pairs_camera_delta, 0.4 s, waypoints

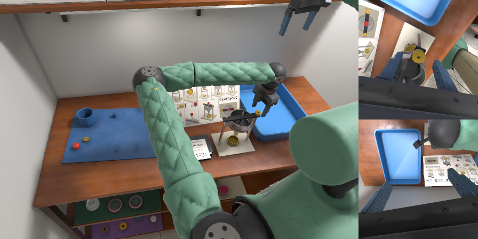R 439 -344 866, -4 66 75, -91 29 -30, 110. L 372 -47 1061, -4 66 75, 42 69 -58, 60. Base. Camera 1004, 4 -66 -75

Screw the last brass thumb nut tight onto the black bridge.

R: position x=-1 y=+0 z=+0 rotation rx=+0.1 ry=+0.0 rz=+0.0 | L: position x=-136 y=-42 z=-54 rotation rx=+0.9 ry=-17.8 rz=-20.3
